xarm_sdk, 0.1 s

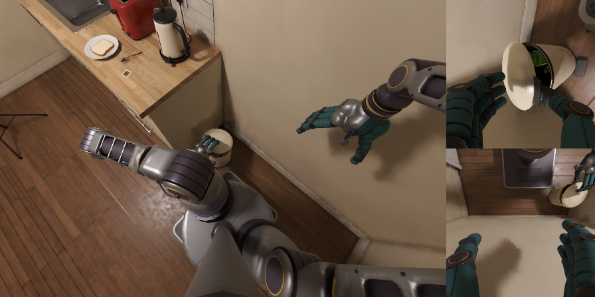R 525 -83 1033, 0 0 -100, 0 100 0, 202, tips 0 -119 232, 37 116 235, 0 116 235, -37 116 235. L 313 443 451, 69 16 -70, -68 -16 -71, 77, tips 0 54 232, 37 -51 234, 0 -51 235, -37 -51 235. Camera 14 41 1699, 26 24 -93, 68 -73 0
right.set_servo_cartesian([524.7, -82.9, 1033.1, -180.0, -0.2, -180.0])
right.set_gripper_position(850)
right.move_thumb(0.0, -119.1, 232.1)
right.move_index(36.8, 116.4, 234.7)
right.move_middle(0.0, 116.4, 234.7)
right.move_ring(-36.8, 116.4, 234.7)
left.set_servo_cartesian([312.6, 443.5, 451.1, -134.6, 0.0, -76.8])
left.set_gripper_position(325)
left.move_thumb(0.0, 54.2, 231.8)
left.move_index(36.8, -51.2, 234.5)
left.move_middle(0.0, -51.3, 234.6)
left.move_ring(-36.8, -51.2, 234.5)

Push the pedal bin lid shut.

right.set_servo_cartesian([524.7, -83.0, 1033.1, -179.9, -0.1, -180.0])
right.move_thumb(0.0, -119.0, 232.1)
right.move_index(36.8, 116.3, 234.7)
right.move_middle(0.0, 116.3, 234.7)
right.move_ring(-36.8, 116.3, 234.7)
left.set_servo_cartesian([299.7, 440.9, 432.6, -133.5, 0.0, -76.8])
left.set_gripper_position(324)
left.move_thumb(0.0, 54.0, 231.8)
left.move_index(36.9, -51.0, 234.4)
left.move_middle(0.0, -51.1, 234.6)
left.move_ring(-36.9, -51.7, 234.5)
